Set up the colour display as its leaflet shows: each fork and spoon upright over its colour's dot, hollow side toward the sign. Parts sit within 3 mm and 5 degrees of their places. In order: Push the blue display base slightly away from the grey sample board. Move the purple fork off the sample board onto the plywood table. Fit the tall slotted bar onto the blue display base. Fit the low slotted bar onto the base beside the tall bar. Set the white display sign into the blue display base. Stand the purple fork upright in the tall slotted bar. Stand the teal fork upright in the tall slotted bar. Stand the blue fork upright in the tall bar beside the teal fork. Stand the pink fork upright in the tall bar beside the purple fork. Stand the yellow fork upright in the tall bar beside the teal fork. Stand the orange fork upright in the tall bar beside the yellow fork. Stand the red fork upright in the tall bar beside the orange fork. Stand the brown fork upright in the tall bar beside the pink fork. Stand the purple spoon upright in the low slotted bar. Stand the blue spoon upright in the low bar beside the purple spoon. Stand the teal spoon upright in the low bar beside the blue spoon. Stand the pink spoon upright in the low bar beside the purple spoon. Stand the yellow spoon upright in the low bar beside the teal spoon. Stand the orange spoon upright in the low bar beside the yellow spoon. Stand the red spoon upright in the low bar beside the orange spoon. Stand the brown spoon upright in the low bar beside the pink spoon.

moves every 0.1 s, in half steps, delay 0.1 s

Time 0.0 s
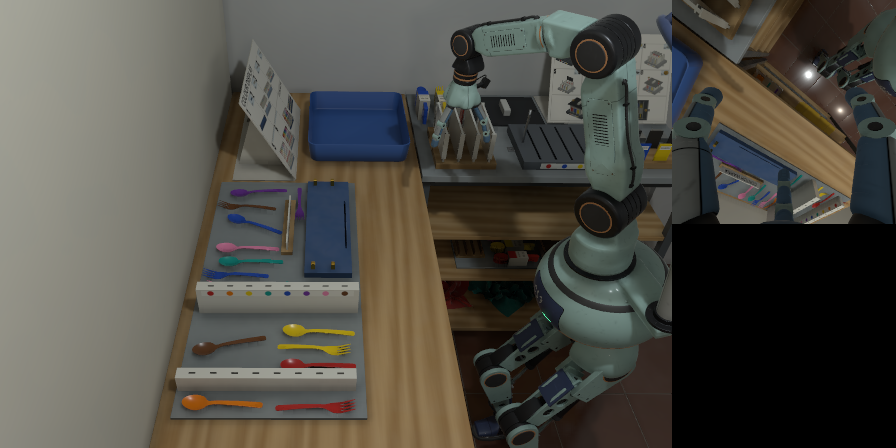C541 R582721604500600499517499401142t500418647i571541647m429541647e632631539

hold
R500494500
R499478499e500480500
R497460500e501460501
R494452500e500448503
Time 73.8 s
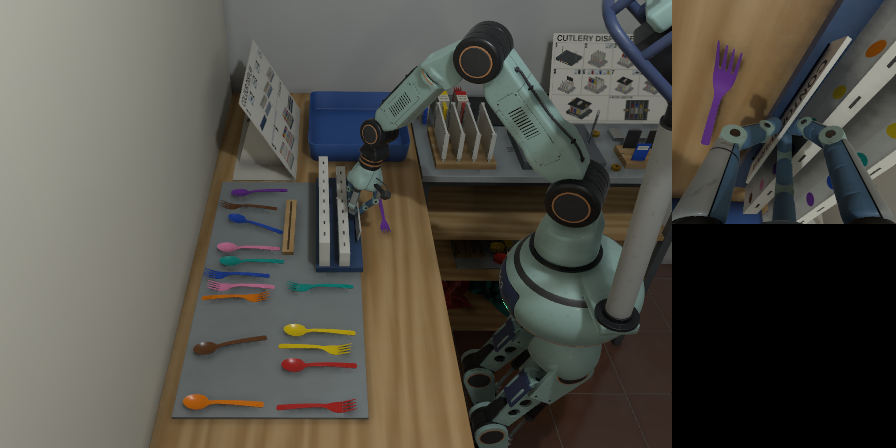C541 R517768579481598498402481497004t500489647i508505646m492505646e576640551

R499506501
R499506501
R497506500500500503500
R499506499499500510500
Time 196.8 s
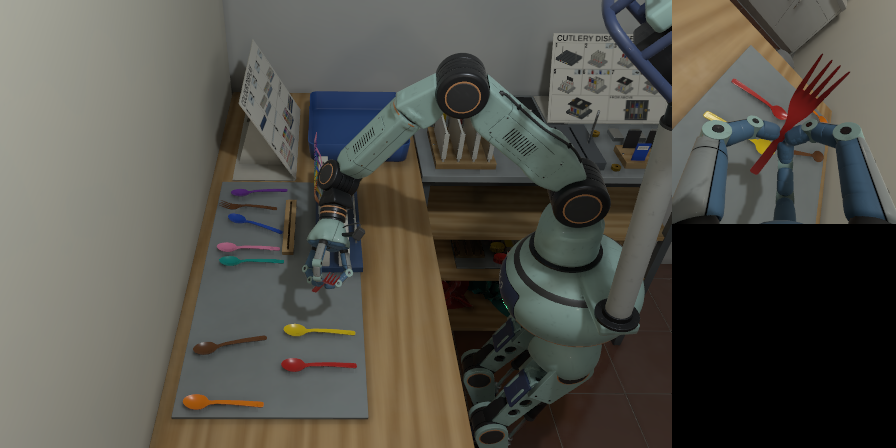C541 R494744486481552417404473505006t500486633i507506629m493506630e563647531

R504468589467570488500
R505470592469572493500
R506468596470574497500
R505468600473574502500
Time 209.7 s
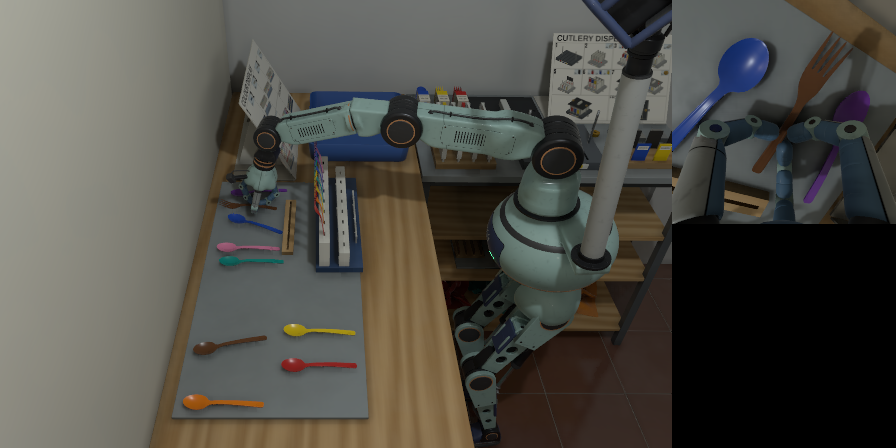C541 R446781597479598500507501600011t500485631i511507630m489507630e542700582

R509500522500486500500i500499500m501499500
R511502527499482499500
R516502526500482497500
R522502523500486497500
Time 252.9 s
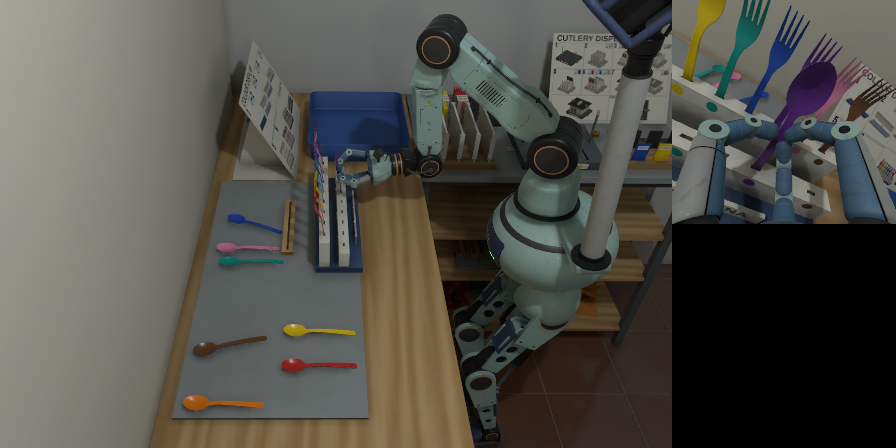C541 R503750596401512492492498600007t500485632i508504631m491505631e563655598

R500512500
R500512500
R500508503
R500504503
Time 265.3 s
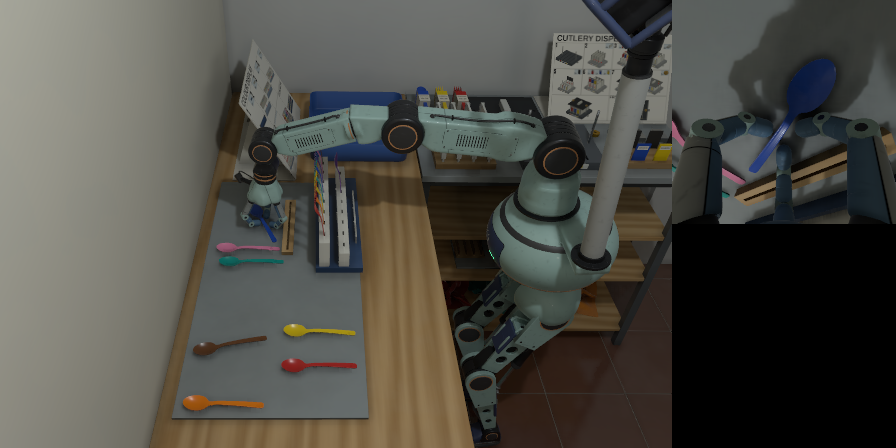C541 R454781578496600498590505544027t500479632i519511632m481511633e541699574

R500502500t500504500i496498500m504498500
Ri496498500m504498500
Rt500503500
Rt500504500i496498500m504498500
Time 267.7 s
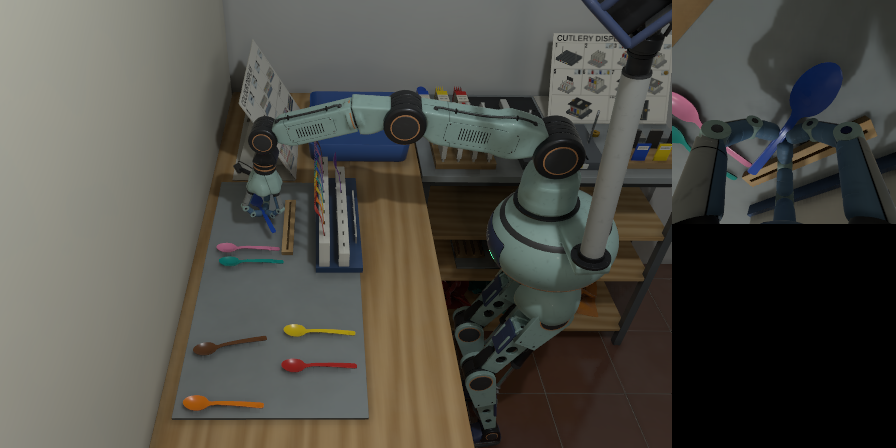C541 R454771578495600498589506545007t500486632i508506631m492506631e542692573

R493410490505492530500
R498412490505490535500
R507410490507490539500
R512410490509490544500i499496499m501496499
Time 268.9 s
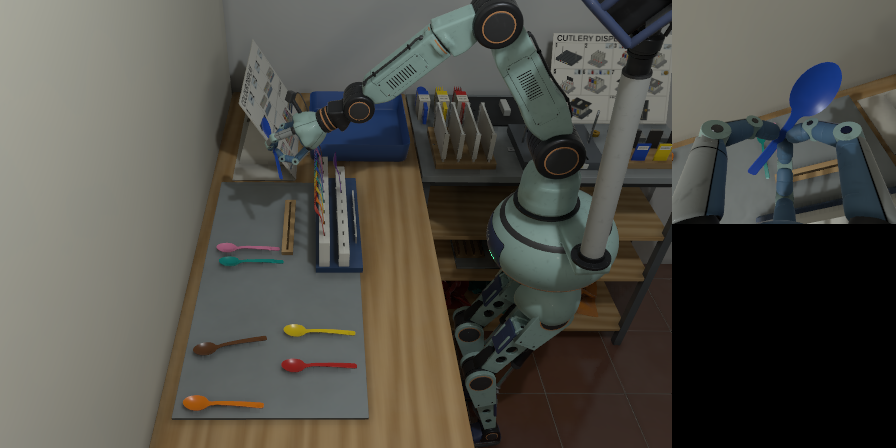C541 R464713572413550502538563568008t500486632i508506631m491506631e586628568

R593444494524482553500
R597458492529480551500
R592482498531480543500
R581508504532484533500t500506496m500495499
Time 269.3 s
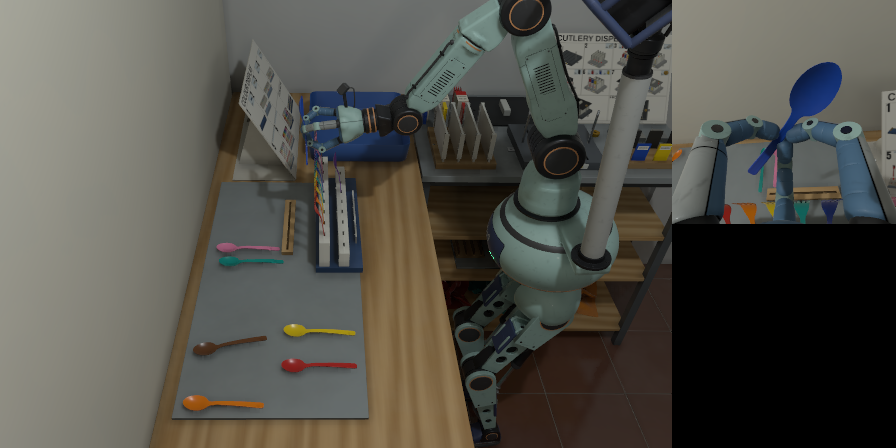C541 R484700570401513495503557582008t500486632i508506631m491506631e597622569

R566540518535490519500
R552568529538494509500
R540594543541498500500
R533610550541502492500
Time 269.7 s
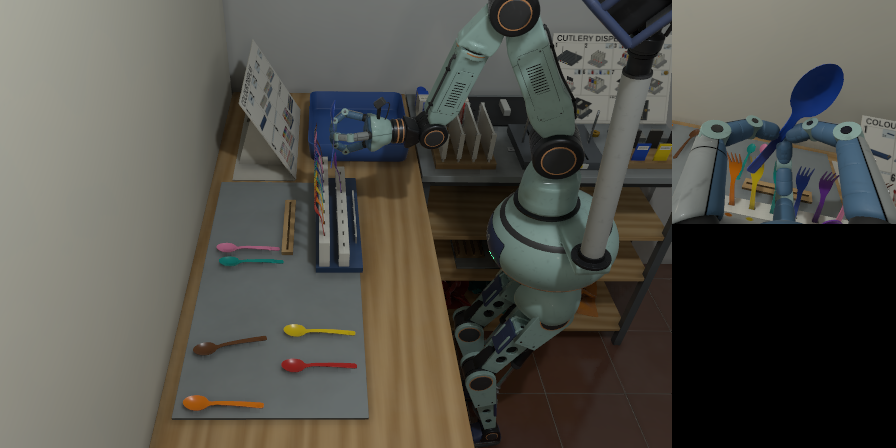C541 R499706572401500487488533594008t500486632i508506631m491506631e591625574

R526608549536504487500
R521600542531504488500
R510588531524502489500
R496576521517500491500
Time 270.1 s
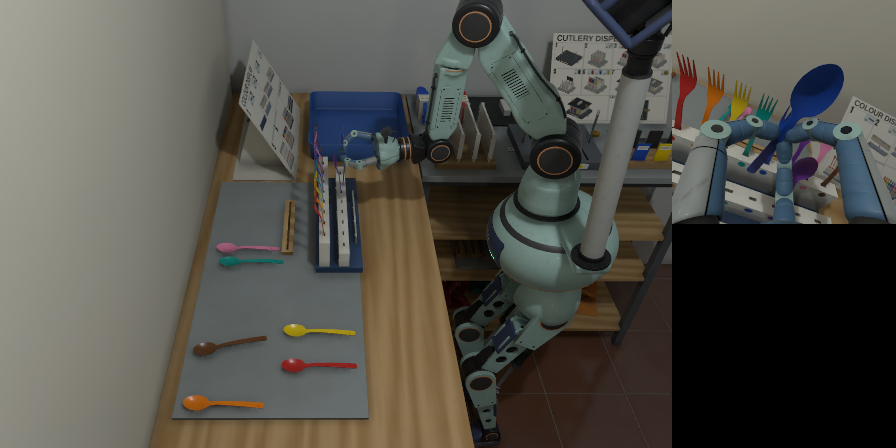C541 R506729582401510490491507599008t500486632i508506631m491506631e576636583

R486558512510500495500
R483538503i500495499
R489518498
hold
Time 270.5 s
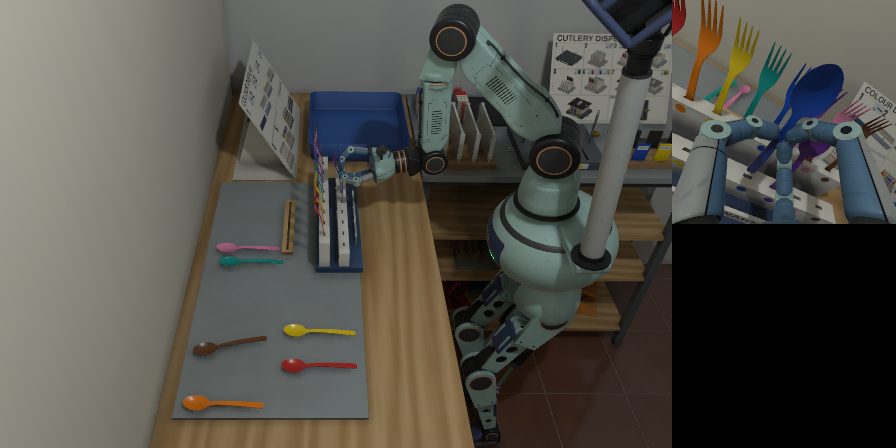C541 R504742585401515491491499600008t500486632i508506631m491506631e567646587

R500500500
hold
hold
hold
R501502501
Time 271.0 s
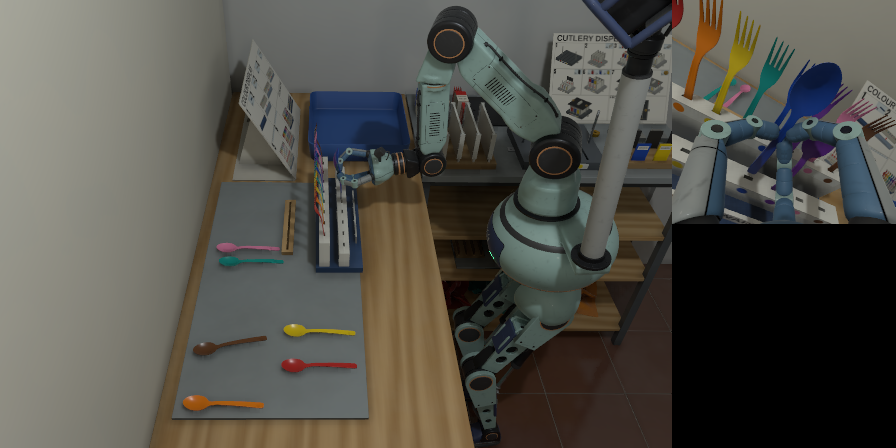C541 R503742585401515491491499600008t500486632i509506632m491506631e567646587

R503506503
R503510503
R501510501
hold
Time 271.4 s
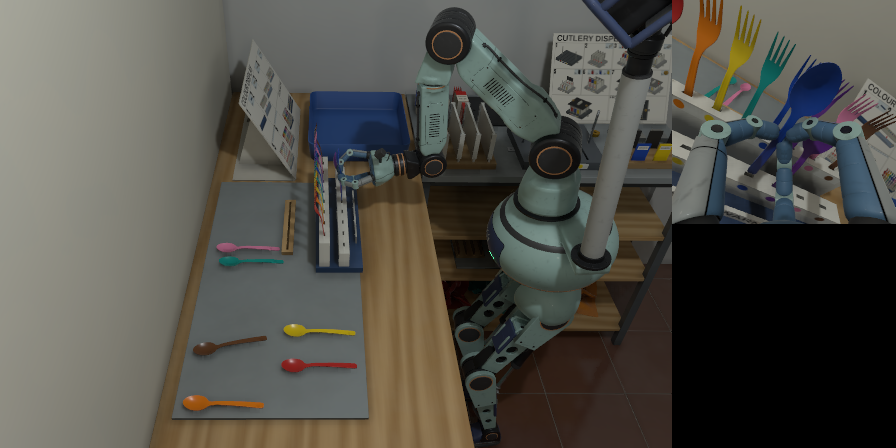C541 R504744586401515491491499600008t500486632i509506632m491506631e566647588

R500504500
R500504500
R500506500
hold
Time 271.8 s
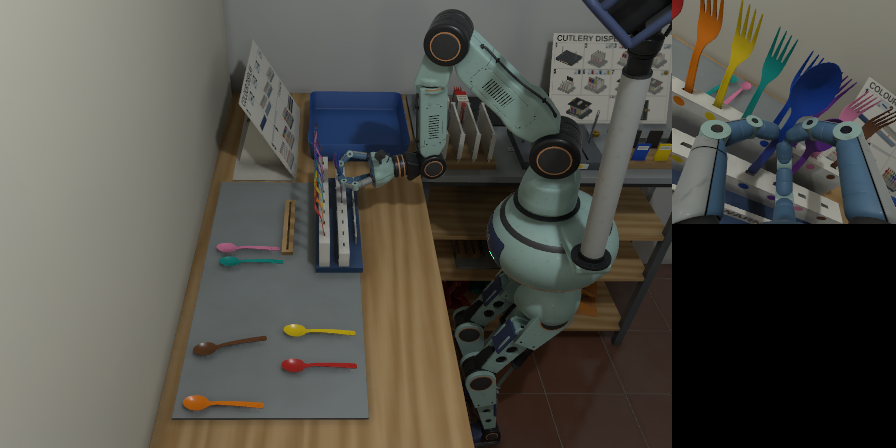C541 R504745586401515491491499600008t500486632i509506632m491506631e565649588

R500504500
R500506500
R500508500
R500510500
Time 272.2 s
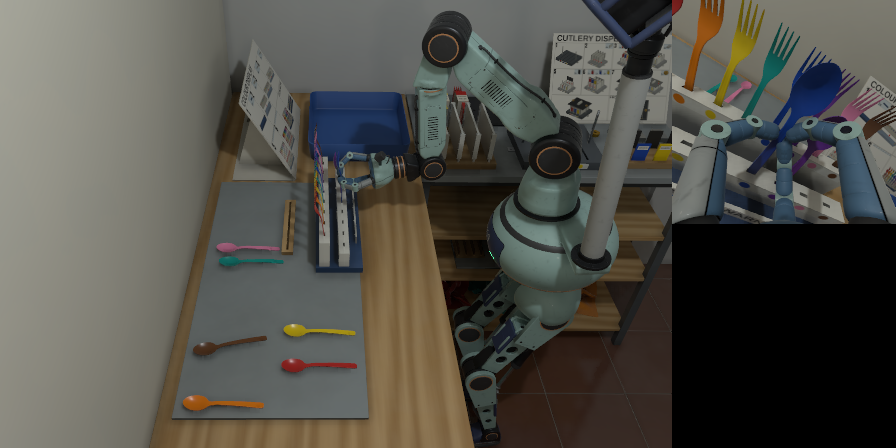C541 R504746586401515491491499600008t500486632i509506632m491506631e564650589

R500512500
R499512499500502500500
R499510499
R500510500501504499500
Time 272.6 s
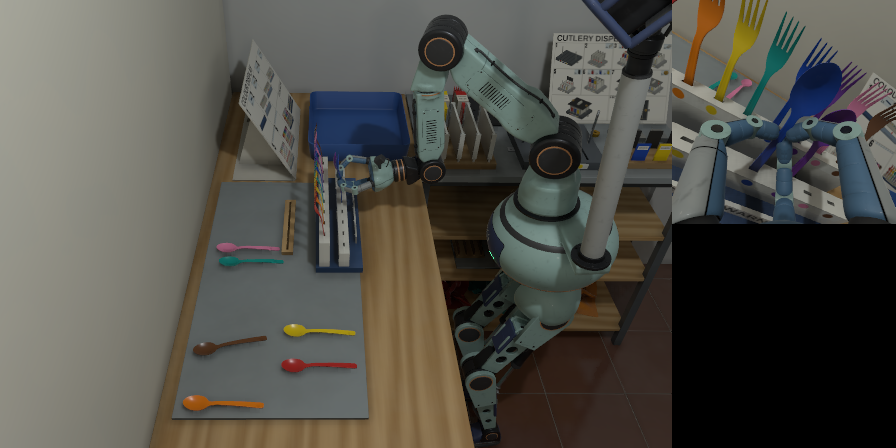C541 R503748586401515492492499600008t500486632i509506632m491506631e562652589

R500512500
R500512500500504500500
R500512500500504500500
R500512500500504500500
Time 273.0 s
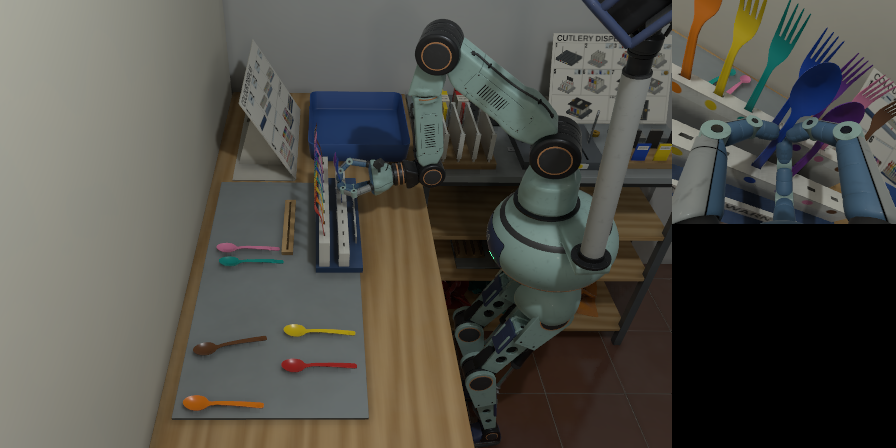C541 R503751586401515495494499600008t500486632i509506632m491506631e560654588

R499510499500504500500
R499508499
R500506500
R500504500
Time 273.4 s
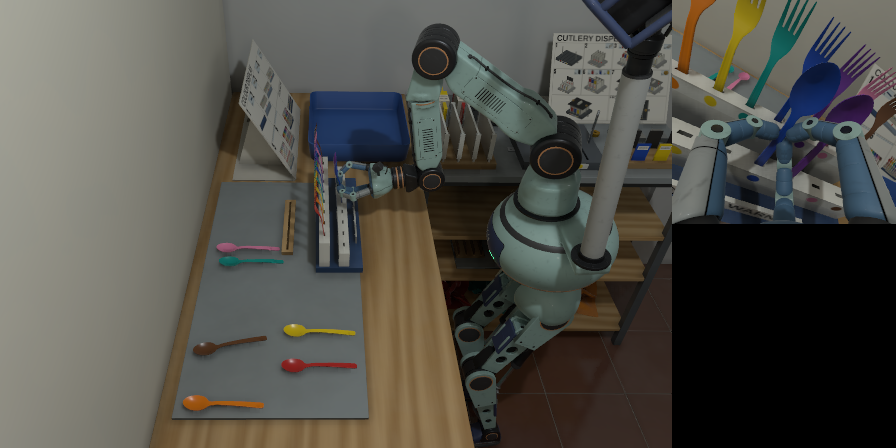C541 R503753586401515497497498600008t500486632i509506632m491506631e558657587

R500504500
R500504500
R500504500
hold
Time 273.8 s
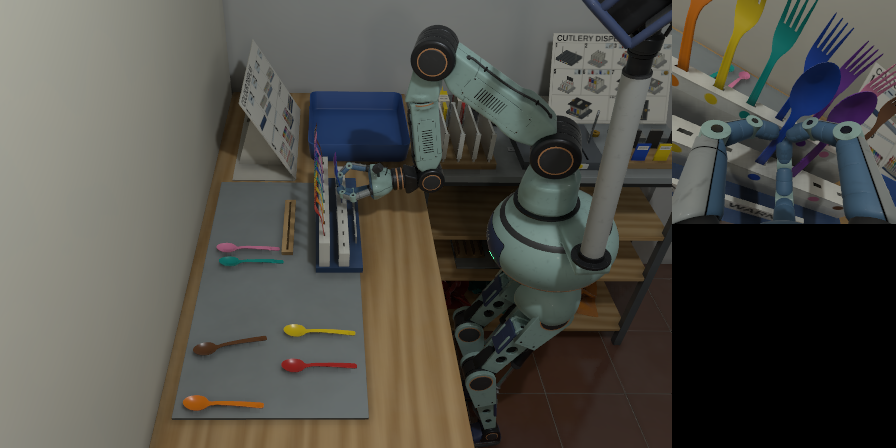C541 R503754586401515497497499600008t500486632i509506632m491506631e558657587

hold
R500500500
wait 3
Ri498496498m500496499
hold
Rt500504498i499498499m500498500
Rt500501500i500499500m500499500
Rt500498500i502501500m498501500
Rt500496500i504502500m496502500
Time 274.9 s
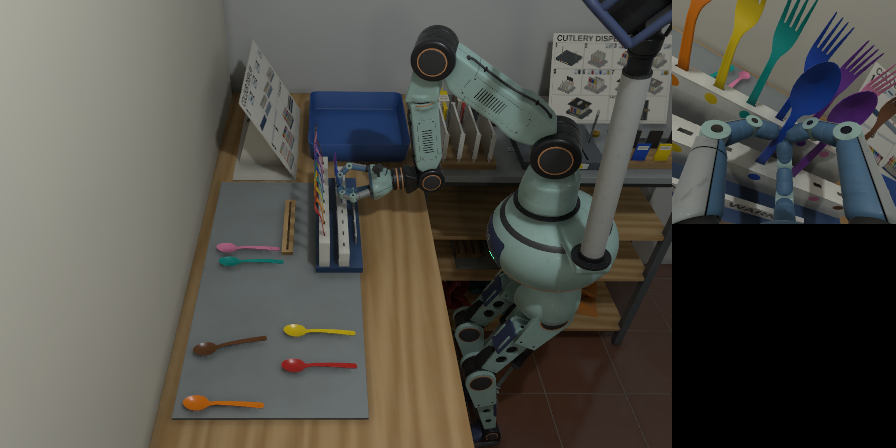C541 R503754586401515497497499600008t500485633i509506632m491506632e558658587

Rt500497499
hold
Rt500501500i503501500m498501500
Rt500501500m498500500
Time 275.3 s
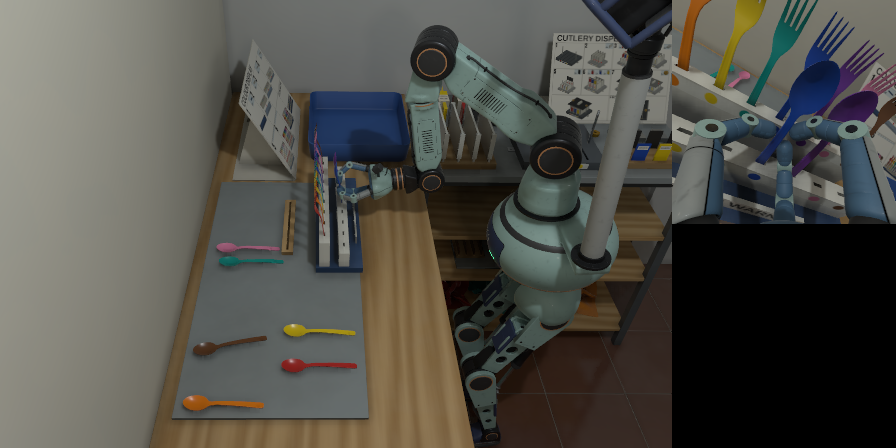C541 R503754586401515497497499600016t500482632i512508632m488508632e558658587

hold
Ri501500501m499500501
hold
hold
R513496501
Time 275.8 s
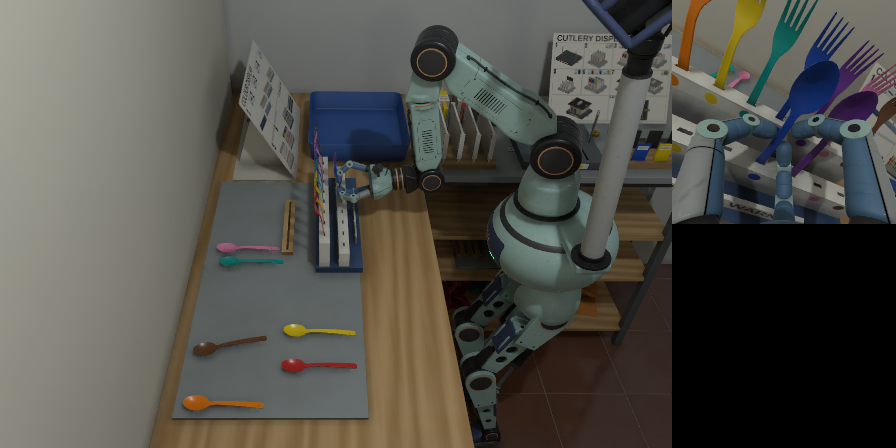C541 R503754586401515497497499600018t500483632i515509633m486508632e558658587

R527490503501500501500
R534478507504500504500
R536462512509498508500
R523434516515496516500
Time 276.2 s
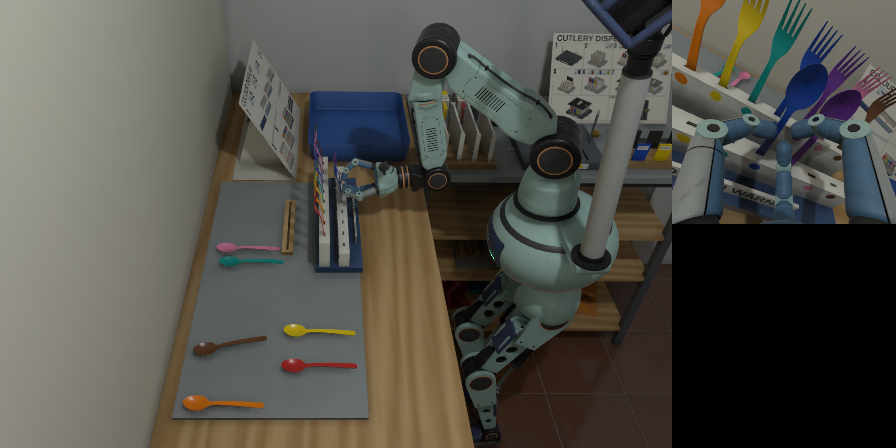C541 R508751586401514497497497600018t500483632i515509633m486508633e559656589

R506410522522494523500t500495500i504502500m495503500
R497398524526492527500
R488396522529492527500i504502500
R475394518532488527500
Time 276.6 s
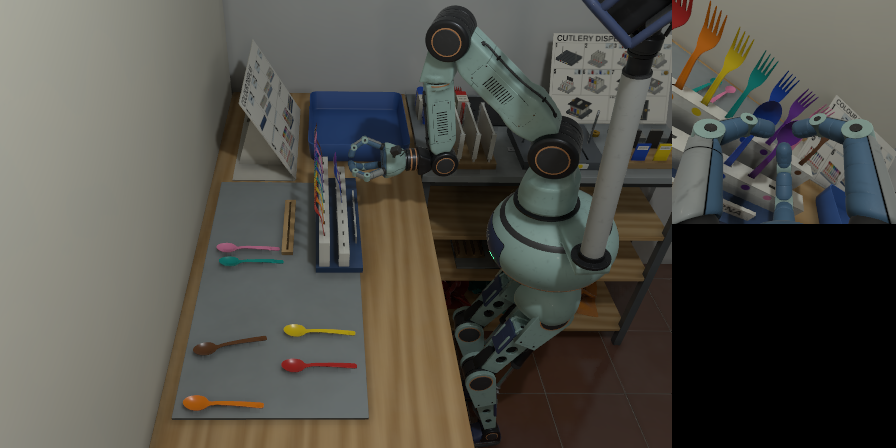C541 R511736590400503495495484599022t500480632i516509633m484509633e568646593

R462396511533484526500
R445412503528482520500
R425432493522478512500
R400456481517476499500
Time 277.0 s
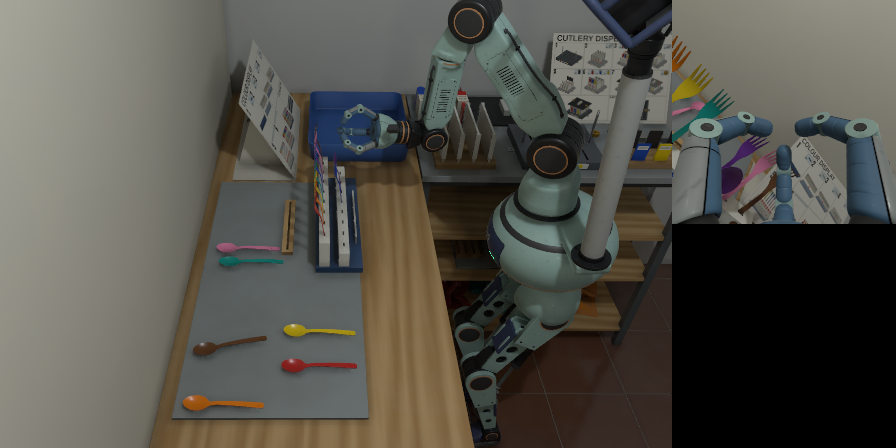C541 R503711593403485482489458590028t500478632i519511633m481511633e579636592

R382474474512478490500
R373492469508482483500
R373504466505490477500
R373516463502498472500
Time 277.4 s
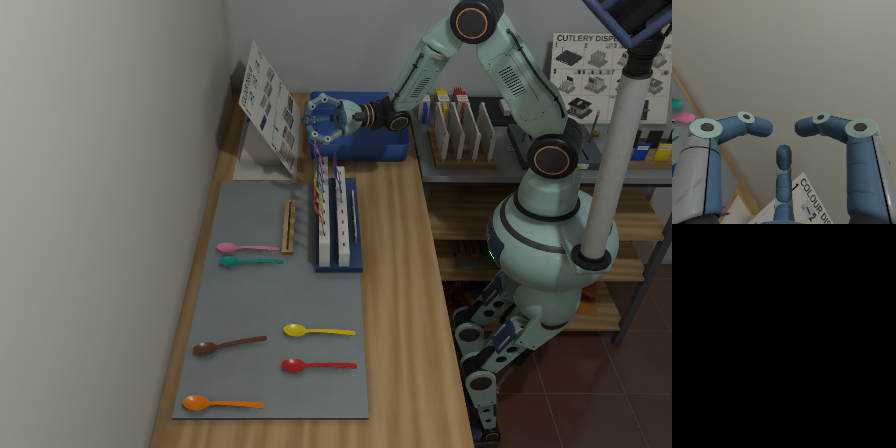C541 R479705587407492464473450582029t500478632i519511633m481511633e578636589

R377526459502506466500
R381542455499518460500
R392558451497528456500
R413578446498534452500
